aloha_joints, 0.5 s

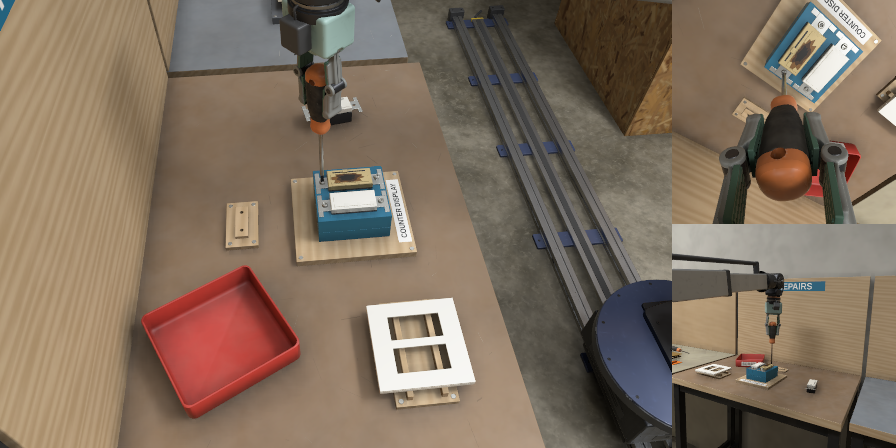R joints 2 98 199 199 1 -97 138, 901 -33 222, 1 1 -100, -63 77 0, 32. Torso joints 701. Base. Camera 944 572 700, -7 -63 -77, -99 11 0
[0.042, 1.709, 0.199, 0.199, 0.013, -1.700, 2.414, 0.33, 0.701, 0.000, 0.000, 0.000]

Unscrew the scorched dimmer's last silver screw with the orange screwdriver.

[0.043, 1.703, 0.201, 0.201, 0.016, -1.706, 1.360, 0.00, 0.701, 0.000, 0.000, 0.000]
